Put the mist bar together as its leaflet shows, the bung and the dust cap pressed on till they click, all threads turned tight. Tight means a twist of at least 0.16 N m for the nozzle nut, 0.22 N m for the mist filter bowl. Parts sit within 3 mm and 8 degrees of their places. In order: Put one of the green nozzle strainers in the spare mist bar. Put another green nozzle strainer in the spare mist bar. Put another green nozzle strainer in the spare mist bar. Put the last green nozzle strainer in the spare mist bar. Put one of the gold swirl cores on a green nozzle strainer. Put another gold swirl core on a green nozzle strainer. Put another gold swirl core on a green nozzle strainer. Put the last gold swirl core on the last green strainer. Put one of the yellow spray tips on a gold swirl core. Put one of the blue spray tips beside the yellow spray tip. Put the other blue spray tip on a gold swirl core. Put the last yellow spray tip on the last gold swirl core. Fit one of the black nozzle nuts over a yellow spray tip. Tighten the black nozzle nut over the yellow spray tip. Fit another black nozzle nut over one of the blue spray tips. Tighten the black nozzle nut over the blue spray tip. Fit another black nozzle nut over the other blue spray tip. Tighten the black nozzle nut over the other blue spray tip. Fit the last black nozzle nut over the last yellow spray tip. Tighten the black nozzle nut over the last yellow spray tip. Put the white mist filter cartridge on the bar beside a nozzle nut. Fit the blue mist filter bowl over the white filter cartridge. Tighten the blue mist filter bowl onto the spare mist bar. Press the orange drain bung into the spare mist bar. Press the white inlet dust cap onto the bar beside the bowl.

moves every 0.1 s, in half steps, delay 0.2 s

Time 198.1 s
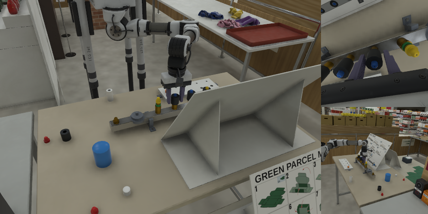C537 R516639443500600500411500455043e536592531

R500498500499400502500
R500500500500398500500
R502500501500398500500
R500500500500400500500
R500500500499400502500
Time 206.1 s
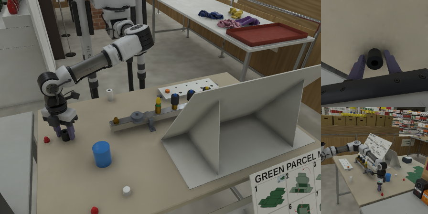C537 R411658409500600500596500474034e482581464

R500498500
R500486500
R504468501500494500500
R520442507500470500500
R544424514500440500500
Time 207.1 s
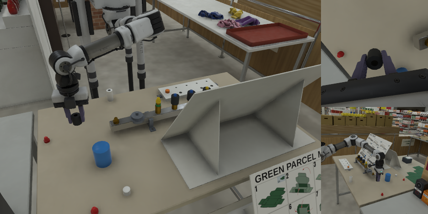C537 R429639414500600500593500537033e496568475

R608468534500412500500e576506568
R609466533500410500500e569504570
R609468533500410500500e560492575
R609466533501412498500e555496574
R608468534501412498500e550500574
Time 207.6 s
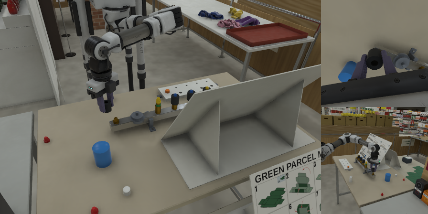C537 R457630423500600499540501592033e515568493

R608468534502412501500
R609468533500412500500
R608468534500412500500e528482574
R606478533500414500500e531506566
R592500528502424501500e527516555
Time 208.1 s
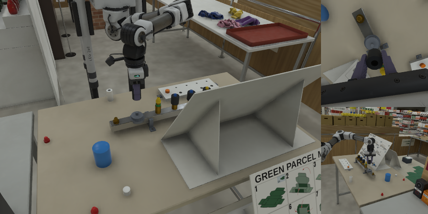C537 R484622431500600499465501594033e525565513

R571520521501438498500e517508541
R541528514501460498500
R516526506500482500500
R503516500500494500500
hold
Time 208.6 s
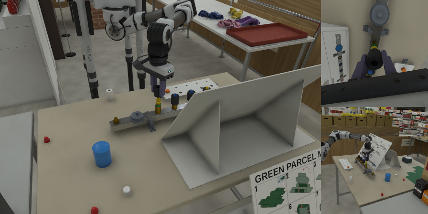C537 R499625436500600500427500568033e529567522

R500500500
hold
hold
R500502500
R498506499
R498510499
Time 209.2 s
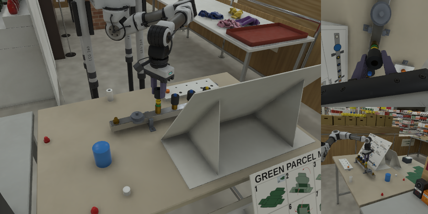C537 R499626436500600500426500568033e529567522

R500512500
R500512500
R500512500
R500512500
R500512500
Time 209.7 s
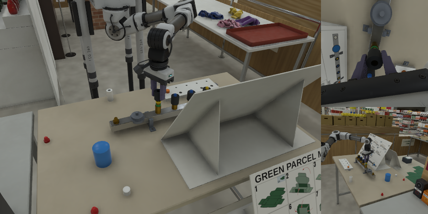C537 R499629436500600500426500568033e529569521

R500512500
R499512502
R499512502
R500512500
R500512500
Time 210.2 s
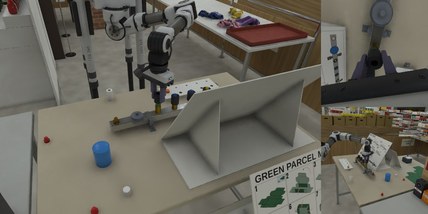C537 R499632436500600500426500568033e530570521

R500512500
R500512500
R500512500
R500512500
R500510500
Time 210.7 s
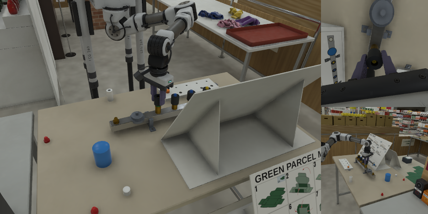C537 R499635436500600500426500568033e530571521

R500508500
hold
hold
R500504500500546500500
R500504500500592500500
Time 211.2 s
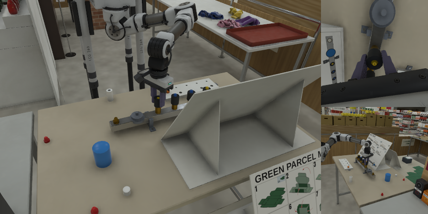C537 R499636435500600500426500568033e530572521

R500504500500618500500e508532499
R500504500500620500500
R500504500500620500500
R500504500500620500500
R500504500501620498500
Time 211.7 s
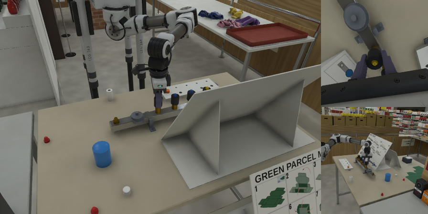C537 R499637436500600500518500598033e532578521

R500504500501620498500
R500504500501620498500e504526498
R500504500501620498500
R500504500501620498500
R500504500501620498500
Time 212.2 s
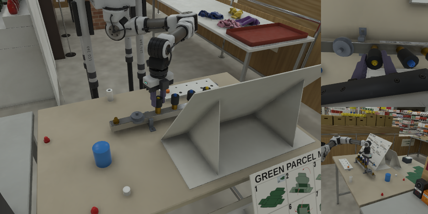C537 R499637436499600499593501536033e533583521

R500504500501620498500
R500504500501620498500
R500504500501620498500
R500504500500620497500
R498504499500620497500e501520496
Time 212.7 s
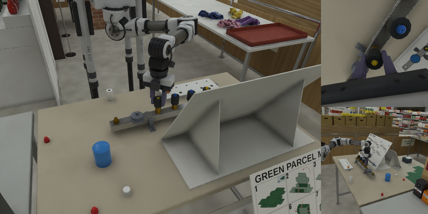C537 R499637436499600500585501447033e533586520

R498504499500620497500
R498504499500620497500
R498504499500620497500
R498504499500620497500
R498504499498620499500
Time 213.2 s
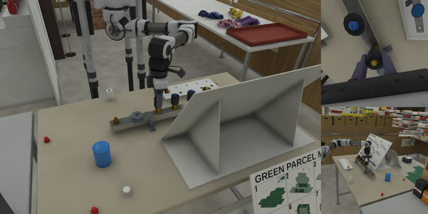C537 R499637436499600500499500400033e533590520

R498504499498620499500
R498504499501620498500
R498504499500620500500e500514497
R497504500500620500500
R497502500500620500500
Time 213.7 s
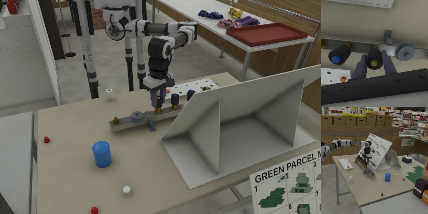C537 R499637436499600500414500449033e533592519

R497504500500612500510
R500502500500574500500
R500502500500524500500
R500502500498460499500
R500500500498414499500
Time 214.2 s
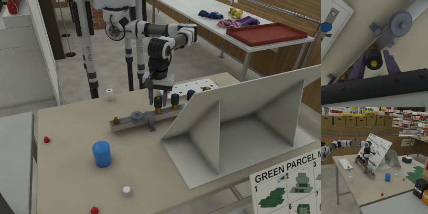C537 R499637435499600500402499519043e533593519

R500500500500388500500e500496500
R500500500500382500500
R500500500500380500500
R500500500500382500500
R500500500499382502500
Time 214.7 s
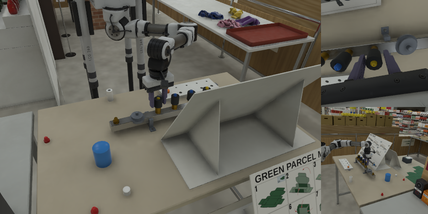C537 R499637436500600500424500436043e533591519

R500500500497382500500e500494503
R502500501498380499500
R500500500500380500500
R500500500499382502500
R500500500499382502500
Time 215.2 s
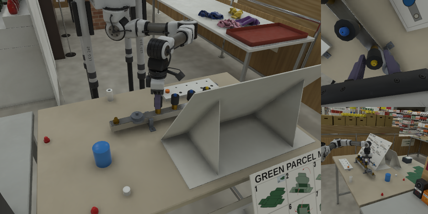C537 R499637436500600500526500403043e533589519

R502500501499382502500
R500500500500380500500e500496500
R500500500500380500500
R498500499500382500500
R500500500500382500500
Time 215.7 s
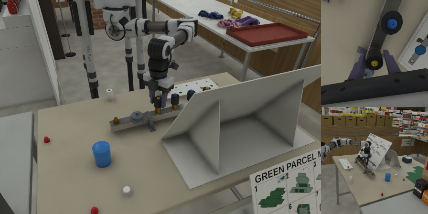C537 R499637436500600500593500463043e533587520

R500500500498382499500
R500500500498382499500
R500500500499382502500
R500500500499380502500
R502500501500380500500
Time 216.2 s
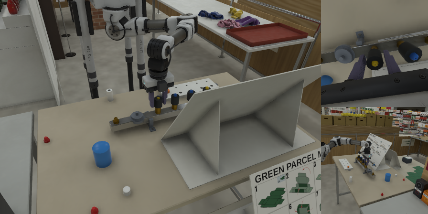C537 R499637435500600500580500560043e532583520

R500500500500382500500
R500500500500382500500
R500500500498382499500
R500500500498382499500e496482502
R500500500500382500500
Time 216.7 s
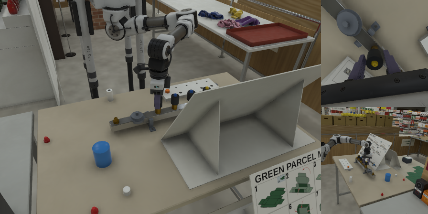C537 R499637436500600500490500599043e532577521

R500500500499388502500
R500498500499426502500
hold
R500500500500494500500
R500500500500500500481
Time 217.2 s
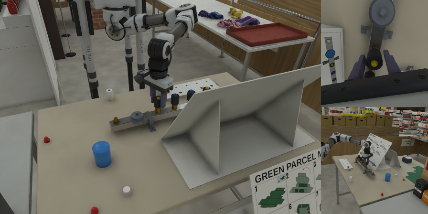C537 R499637436500600500426500567043e531574521

hold
R500500500
hold
hold
hold
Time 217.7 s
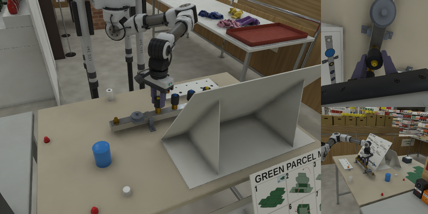C537 R499637436500600499426500567033e531574521

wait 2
R500502500501546498500
R500502500501592498500
R500502500501616498500
R499502502501618498500e505528497
R499502502501620498500
R499502502501620498500
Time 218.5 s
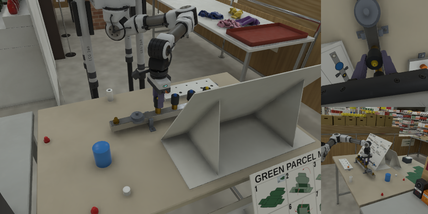C537 R499637436500600500486500599033e532577521

R499502502501620498500
R499502502501620498500
R499502502501620498500
R499502502501620498500
R499502502501618498500
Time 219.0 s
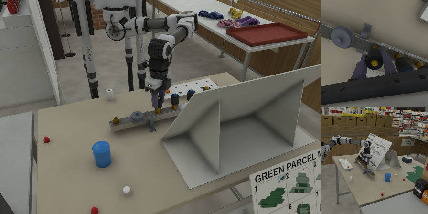C537 R499637436499600499571501571033e533582521

R499502502501618498500e503522497
R500500500501620498500
R500500500500620497500
R500500500500620497500
R500500500500618497500
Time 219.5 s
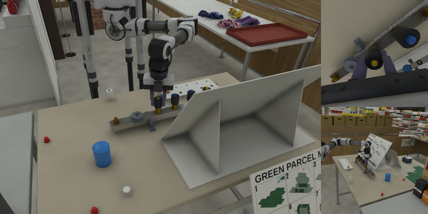C537 R499638436499600500594501466033e533587520

R500500500500618497500
R500500500500620497500
R500500500500620497500e501518498
R500500500500618497500
R500500500498618499500
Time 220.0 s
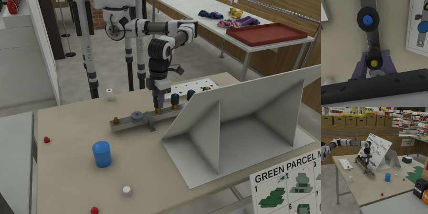C537 R499638436499600500519500402033e533590520

R500500500500620500500
R500500500500620500500
R498500499500618500500
R498500499500618500500
R498500499500618500500
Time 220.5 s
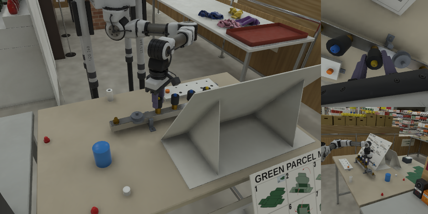C537 R499638436500600500433500426033e533592519

R500500500500620500500
R500500500500612500510
R498500499500572500500e500510497
R498500499500522500500
R498500499500460500500
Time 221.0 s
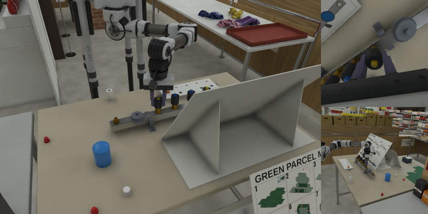C537 R499638436500600500401500515033e533594519

R500502500500412500500
R502500501500386500500
R502500501500382500500
R500500500500382500500
R500500500498382499500
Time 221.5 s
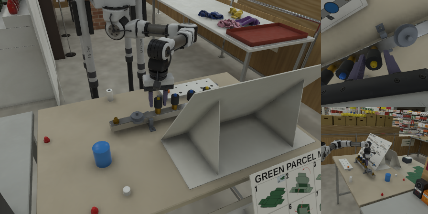C537 R499638436500600500412500452043e533592519

R500500500498382499500
R500500500499380502500
R500500500499380502500e500496503
R500500500499382502500
R500500500500382500500
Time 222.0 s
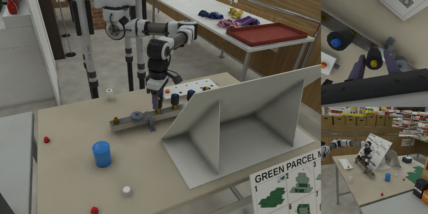C537 R499638436500600500485500401043e533590520

R500498500500382500500
R500500500500382500500
R500500500499382502500e500494503
R500500500499380502500
R500500500498380499500
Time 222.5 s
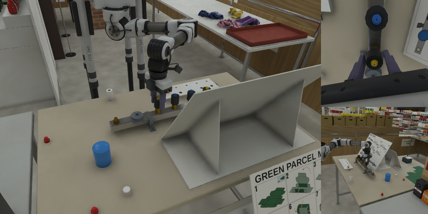C537 R499638436500600500577500436043e533587520

R500500500498382499500
R500500500500382500500
R500500500499382502500
R500500500499380502500e499490502
R500500500500382500500
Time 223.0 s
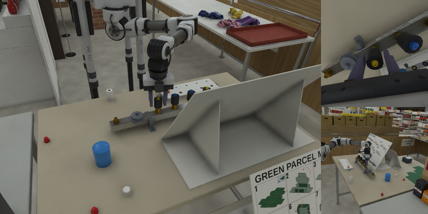C537 R499638436500600500594500533043e533584520

R500500500500382500500
R500500500500382500500
R500500500500380500500
R500500500500380500500
R500500500498382499500e497484503
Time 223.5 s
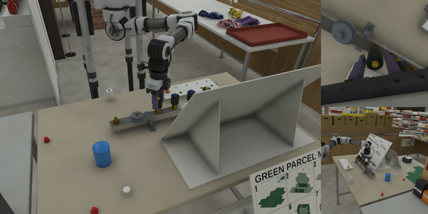C537 R499638436500600500521500598043e532579521

R499500502498382499500
R500500500499390502500
R500500500499426502500
hold
hold
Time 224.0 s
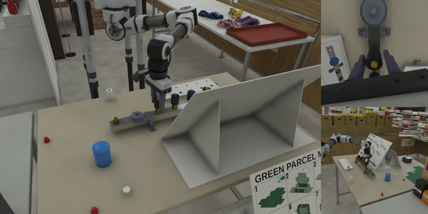C537 R499638435500600499430500571043e531575521

R500500500500500500481
hold
hold
hold
hold
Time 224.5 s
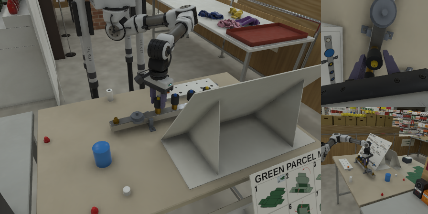C537 R499638436500600499425500566034e531575521

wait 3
R500500500500546500500
R500500500501592498500
R500500500501618498500
R499500502501618498500
R499500502501620498500e505528497
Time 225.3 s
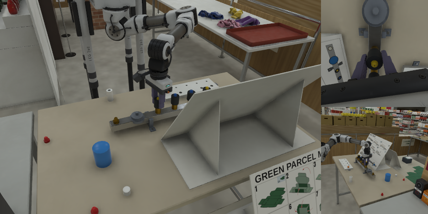C537 R499638436500600499457500590033e532577521

R499500502501620498500
R499500502501620498500
R499500502501618498500
R499500502501618498500
R499500502501620498500
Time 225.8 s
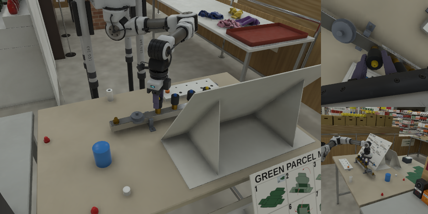C537 R499638436500600499555501583033e533583521

R499500502501620498500
R499500502501620498500
R500500500501618498500e501518496
R500500500500618497500
R500500500500620497500
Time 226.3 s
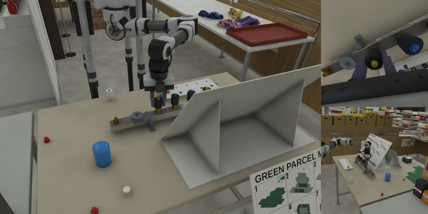C537 R499638436499600500600501495033e533587520

R500500500500620497500
R500500500500620497500
R500500500500618497500
R500500500500618497500
R500500500500618497500e500512497
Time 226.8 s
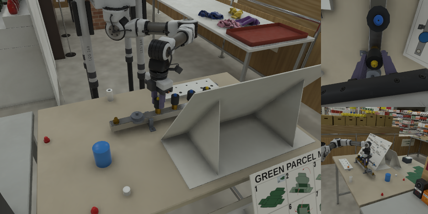C537 R499638436499600500538501408033e533589520

R500500500498620499500
R500500500498620499500
R500500500498620499500
R498500499500618500500
R498500499500618500500
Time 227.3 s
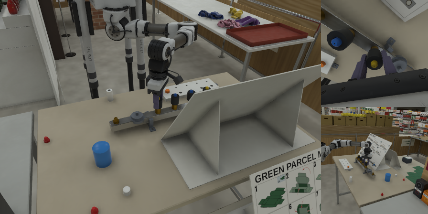C537 R499638436500600500440500420033e533592519

R498500499500620500500
R500500500500620500500e500514497
R498500499500612500510
R498500499500572500500
R498500499500522500500
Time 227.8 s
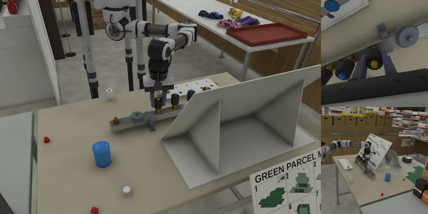C537 R499639436500600500400500499033e533594519

R498500499500466500500
R500500500500426500500
R502500501500404500500
R502500501498400499500
R500500500498400499500
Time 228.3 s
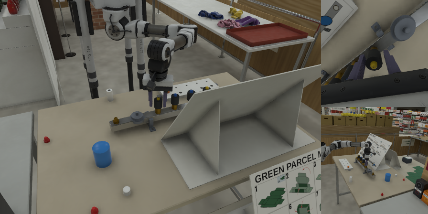C537 R499639436500600500401500488043e533593519

R500500500500400500500
R500500500499398502500
R500500500499398502500
R500500500499400502500e500502500
R500500500500400500500
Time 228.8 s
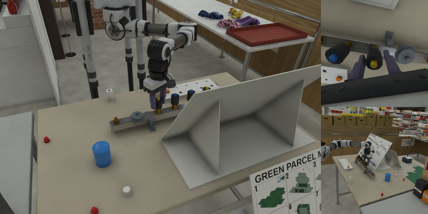C537 R499639436500600500445500416043e533591520

R500500500500400500500
R500500500500406500500
R500500500499438502500
R500500500
R500500500500496500500
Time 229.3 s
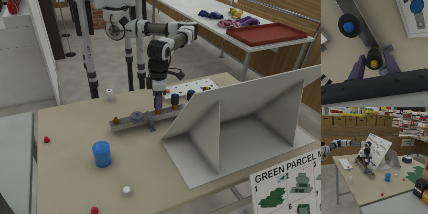C537 R499639436500600500525500403043e533590520

R500500500500500500481
hold
R500500500
hold
hold
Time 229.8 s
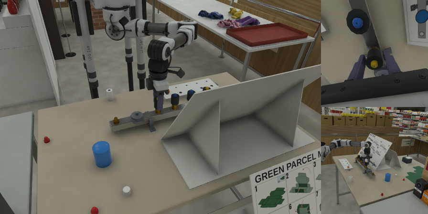C537 R499639436500600500530500405039e533590520

hold
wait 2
R500500500500536500500
R500500500500574500500
R500500500501594498500
R500500500501594498500
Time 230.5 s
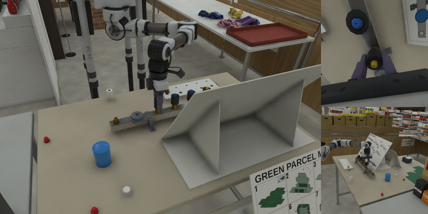C537 R499639436500600500515500401033e533591520

R500500500501594498500
R500500500501596498500
R500500500501596498500e500512497
R500500500501594498500
R500500500501586498500
